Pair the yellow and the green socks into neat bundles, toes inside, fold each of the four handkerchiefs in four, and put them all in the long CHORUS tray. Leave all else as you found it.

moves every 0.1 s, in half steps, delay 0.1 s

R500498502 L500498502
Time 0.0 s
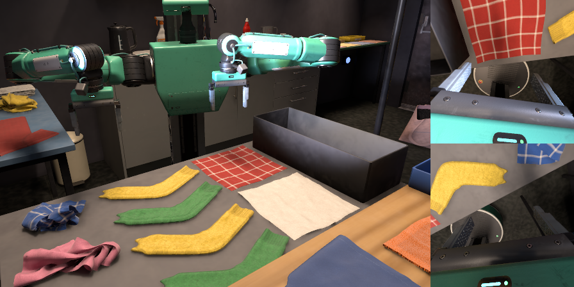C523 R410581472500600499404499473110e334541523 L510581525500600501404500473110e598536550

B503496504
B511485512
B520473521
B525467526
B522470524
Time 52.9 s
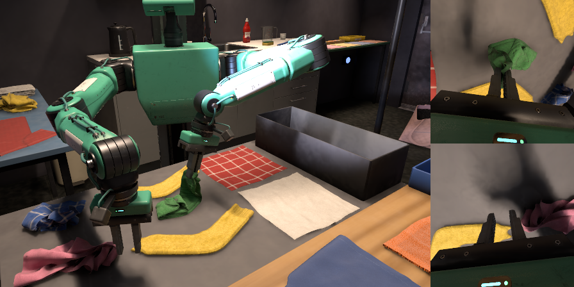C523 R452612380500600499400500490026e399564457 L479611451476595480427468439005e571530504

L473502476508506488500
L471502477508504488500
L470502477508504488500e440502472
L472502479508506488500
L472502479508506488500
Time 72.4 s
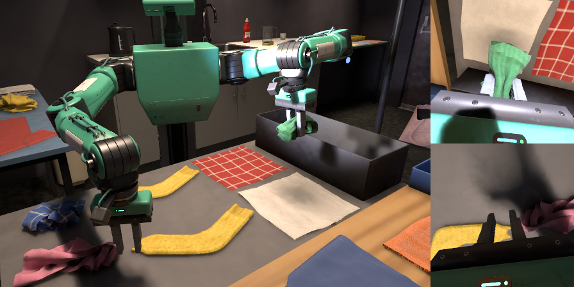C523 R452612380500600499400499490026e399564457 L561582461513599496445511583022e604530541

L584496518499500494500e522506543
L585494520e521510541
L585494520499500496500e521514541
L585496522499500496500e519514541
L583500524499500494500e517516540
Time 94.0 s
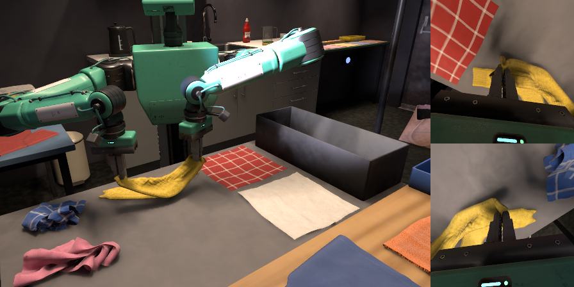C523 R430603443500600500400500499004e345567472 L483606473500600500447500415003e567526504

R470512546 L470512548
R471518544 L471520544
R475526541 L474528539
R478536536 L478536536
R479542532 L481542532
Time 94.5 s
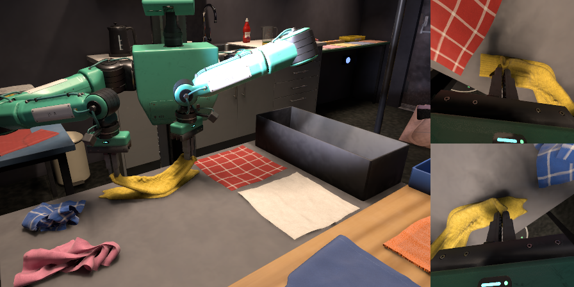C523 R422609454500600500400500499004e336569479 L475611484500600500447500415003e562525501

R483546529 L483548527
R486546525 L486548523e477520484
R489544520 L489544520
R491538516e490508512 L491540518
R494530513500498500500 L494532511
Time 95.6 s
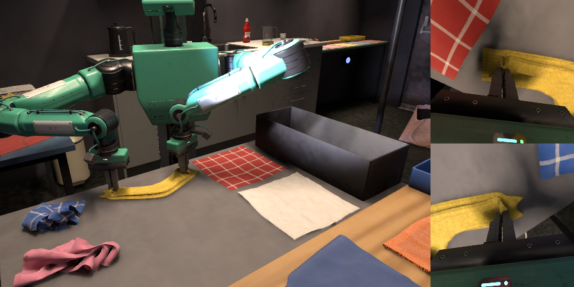C523 R418625461500600500400500498004e329574486 L471627491500600501447500415003e555533496

R502494502500500500540 L502496502498500500540
R504490501500500500540 L503492504500500500533
R504486501500500500540 L505488503
R504484499500500500540 L505484505
R504484499500500500540 L503484506498500498500
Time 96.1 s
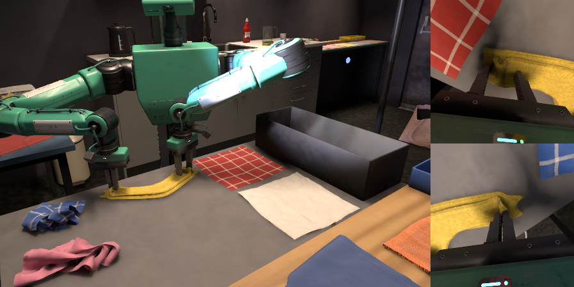C523 R418623461500600500400500498004e329574486 L471626491500600500447500415046e556532496

R504484499498500500535 L503484506
R502488500 L503488504
R502490500 L503492504
L501496504
hold
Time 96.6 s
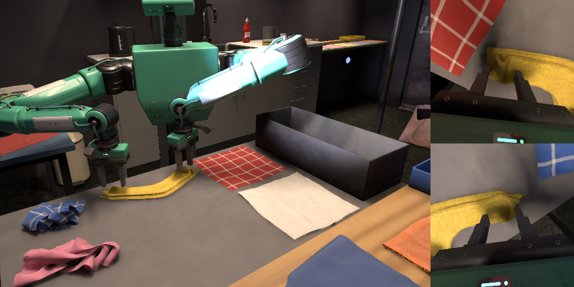C523 R418620461500600500400500498048e330573485 L472623492500600499447500415046e556530497

hold
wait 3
R503504504 L502504500
R507510503500496500500 L502510500500502502500
R509514503500494500500 L502514500
R509516503500494500500 L504514499502502500500
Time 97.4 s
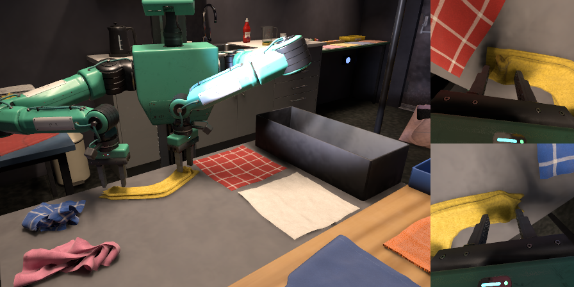C523 R419622461500600500400500497048e330574485 L472625491500600500447500416046e556532497

R507514505 L502512500502502500500
R505510503500496500500 L502508500500502500500
L502504502
hold
R502498502
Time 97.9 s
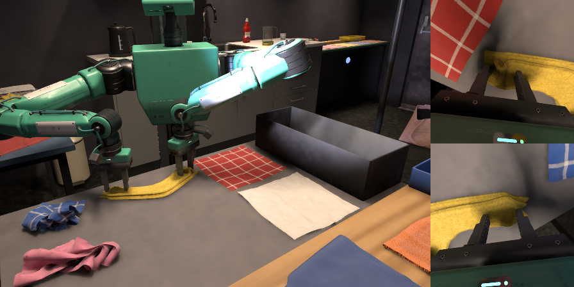C523 R420625461500600500400500493048e331575485 L472627491500600500445500416046e556533496

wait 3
R500500502 L500502502
R500504502 L500506502
R500508502 L500508502
R502510502 L500510500
R503508504 L500508502
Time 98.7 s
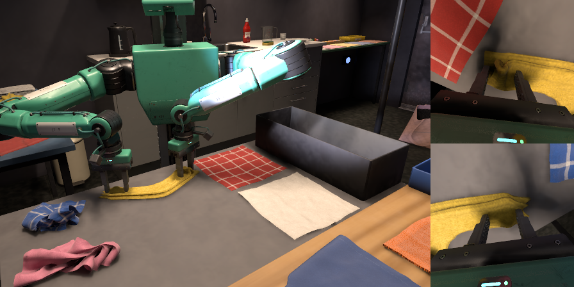C523 R420626461500600500400500493048e331576485 L472628491500600500446500416046e556534496

R501506504 L500508502
R500506502 L502506502
R500506502
L500504502
hold
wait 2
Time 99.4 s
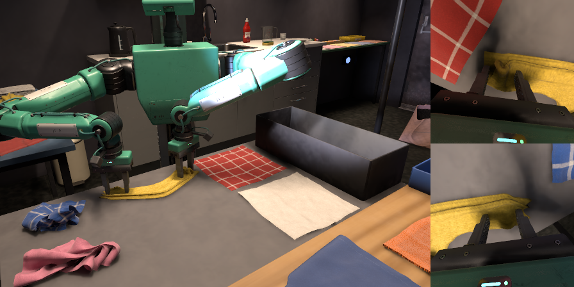C523 R420627461500600500400500493048e331576485 L472629491500600500446500416045e556534496

hold
R500504502502500500490 L500504502502500500460
R500504502502500500490 L500504502502500500460
R500504502500500500490 L503504504502502500490
R500504502500500502490 L503506504500502500494
R500504502500500502490 L502504502500500500490
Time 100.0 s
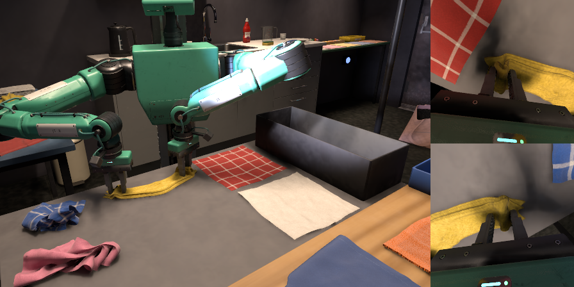C523 R421627461500600500400500493029e331576485 L472629491499600500445499417018e556535496

R498504502500500500490 L503504504502498500491
R498506502500500500490 L503506504502500500493
R498504502500500502490 L503504504500500500494
R500504502500500502494
R498506502500500500494
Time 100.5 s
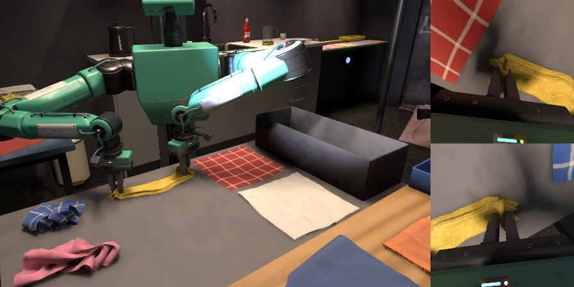C523 R421627461500600500400500493007e331576485 L472629491499600499445499416007e556535496

R498504502
L503506504
hold
R498506502
L502504502
hold
R498504502
L503506504
hold
R498506502 L503504504
hold
hold
R498504502
hold
L502506502
R498506502
L503504504
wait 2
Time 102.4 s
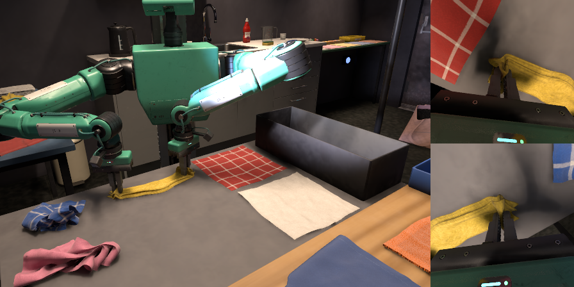C523 R421627461501600500400501493007e331576485 L472629491499600499445499416007e556535496

R498504502
L502506502
hold
L503504504
R498506502
hold
hold
hold
R498504502 L502506502
hold
hold
R498506502 L503504504
hold
hold
L502506502
R498504502
hold
hold
R498506502 L503504504
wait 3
R498504502
L502506502
hold
R498506502
L503504504
hold
hold
R500498502500498502500 L502502502498502500500
R502488502500494502500 L502500502492504503500
R508476501500492502500 L502498502487504508500
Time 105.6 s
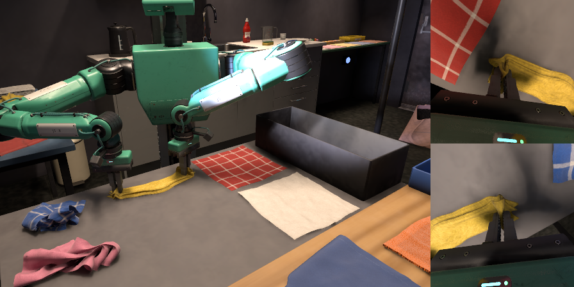C523 R421627461500600500400500492006e331576485 L472629491498600498444498417006e557535496

R514468501500490502500 L502496502486506511500
R519466503501486504500 L502496502484506511500
R521468506499484504500 L500496502482508511500
R526472508499484504500 L500498502484506511500
R528474509499484506500 L502498502486506511500
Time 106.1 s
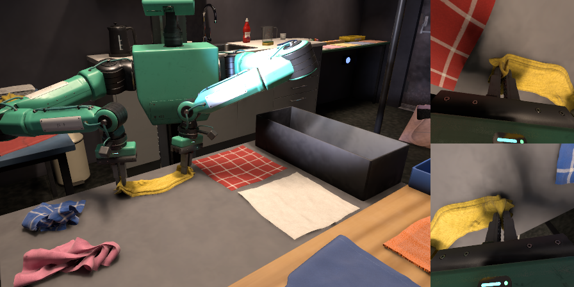C523 R425619461498600500402498481006e335574481 L472628491488598485441481422006e561534498

R530480511499484506500 L502498502488506510500
R532484511497484507500 L502498502486506511500
R533490512497484507500 L500498502486506511500
R535496512499482506500 L500498502488506510500
R535500512499482506500e542484472 L500498502489508508500e518508509
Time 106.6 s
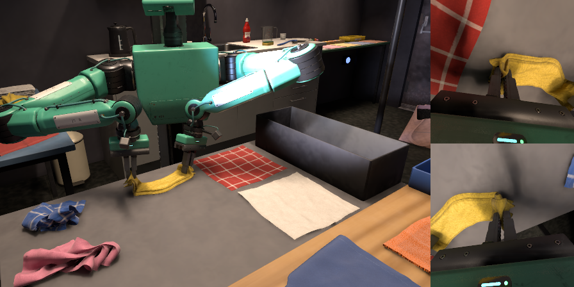C523 R433615464492600498406492467006e345574474 L472628491478594474439466428006e567537501

R535504512497482505500e540474475 L500498502489508508500
R535506512497480505500e541480477 L500498502490506510500e524522512
R533510514497480507500 L500498502490506510500e535534514
R531516513497482507500 L502498502489506508500e531542515
R526518512497486505500 L502498502491506508500
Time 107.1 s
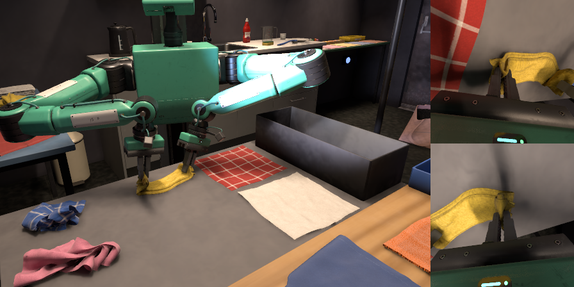C523 R442617466487599494413486452006e355570467 L472627491469589468438455435006e573542503

R520522511496490503500 L500500502495506505500e524526512
R516520509496492503500 L500500500497504505500
R510518508498494502500 L500500500496502503500
R507512505 L500500502496502503500
R502506502500498500500 L498500502
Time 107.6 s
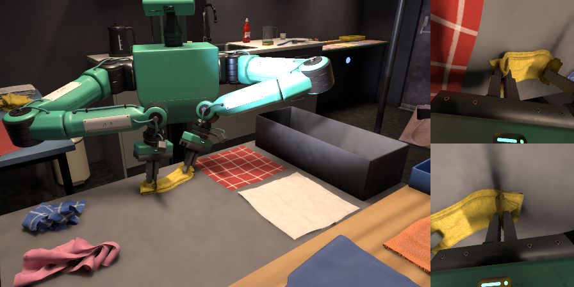C523 R446623468485598491418483446006e362573465 L472627491464586465438450440006e578547506

hold
hold
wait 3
R508496509
R516494511498498500500
R514496510
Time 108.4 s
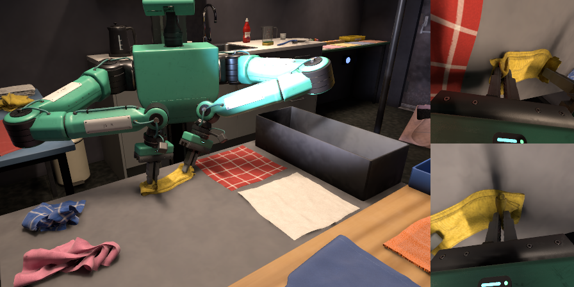C523 R447623468485598491418483445006e363573465 L472627491463586465438449440006e579548506

hold
R500498502
hold
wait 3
R500498502500500500522
hold
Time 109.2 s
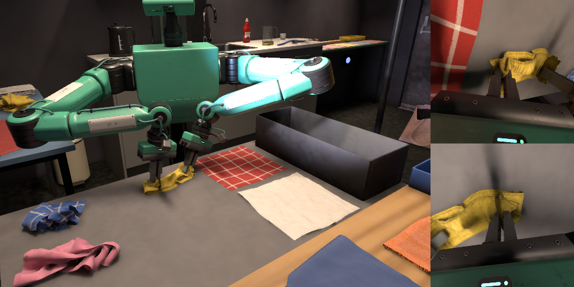C523 R448623469485598490419482445006e365573464 L472627491463586465438449440006e579548506

hold
hold
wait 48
R498482500501500496500
R496464499505500491500
R486452488506502489500
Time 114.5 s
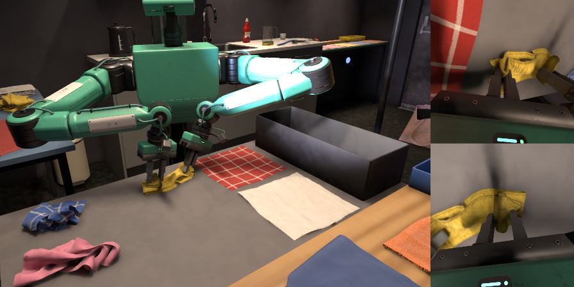C523 R448620469487599491418484445028e363572464 L472627491463586465438449440006e579548506

R474450478508504486500
R459460465508504488500
R452474456506502491500
R449484450505502493500
R448488448503504493500
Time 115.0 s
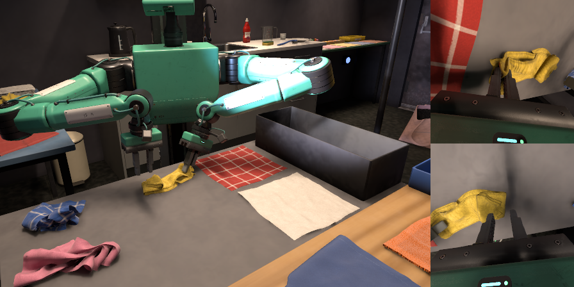C523 R441611463496600497416495446028e351569469 L472627491463586465438449440006e579548506

R448492446503504495500e454490526
R448496446501504496500e460488525
R449498444
R449498444500504500500
R449498444500504500500
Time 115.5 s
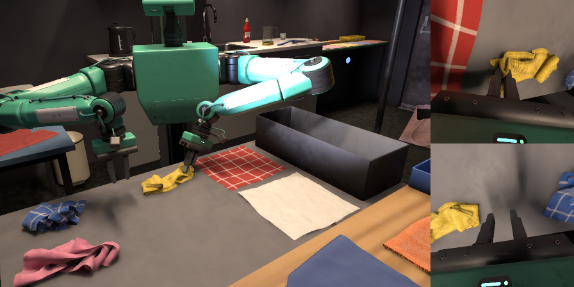C523 R427610449501600500414500448028e339567477 L472627491463586465438449440006e579548506

R451498444500504500500
R456498447498504500500
R463500454
R474498466
R482498477500502500500
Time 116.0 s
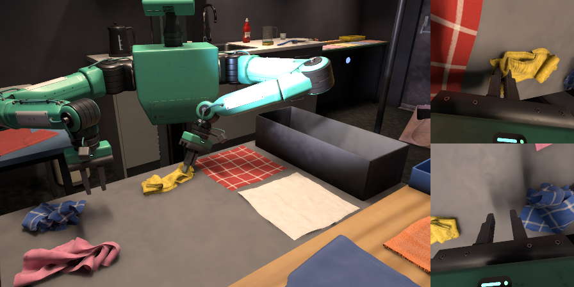C523 R414610434501600500413501451028e334566480 L472627491463586465438449440006e579548506

R490498490
hold
hold
hold
hold
hold
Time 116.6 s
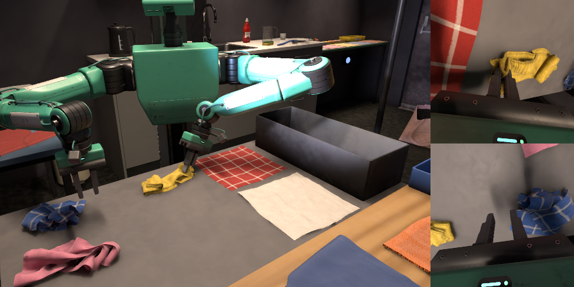C523 R412610431501600500412501452028e333566481 L472627491463586465438449440006e579548506

R504498501
hold
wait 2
L500492500502500498500
L498482498503502495500
L493470495505502495500
